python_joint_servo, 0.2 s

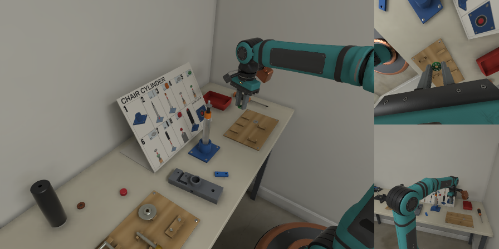R joints 5 -5 107 0 78 88, 596 -46 946, 0 -1 -100, 100 -5 0, 23. Base. Camera 94 648 1455, 62 -51 -60, -62 -79 3
arm.servo_j([0.083, -0.095, 1.867, -0.008, 1.367, 1.544])
arm.gripper.move(0.023)
base.move(0.000, 0.000, 0.000)

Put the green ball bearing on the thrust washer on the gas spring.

arm.servo_j([-0.025, -0.101, 1.790, 0.000, 1.451, 1.650])
arm.gripper.move(0.000)
